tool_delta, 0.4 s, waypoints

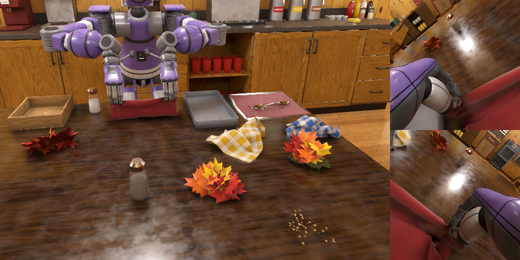R -300 420 1124, 0 100 -1, 19 -1 -98, 0, tips 16 44 122, 21 56 125, 5 53 123, -13 51 121. L -110 413 1143, 0 100 -1, -18 1 98, 0, tips 15 -43 122, 21 -56 125, 4 -54 124, -12 -51 122. Base. Camera 1258, 0 44 90, 100 0 0

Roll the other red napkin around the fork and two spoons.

R501478495500500500500t502512495i500491496m499499499r500500500 L498527495499500499500t502486493i499510496m500503499r500499500 B500500500
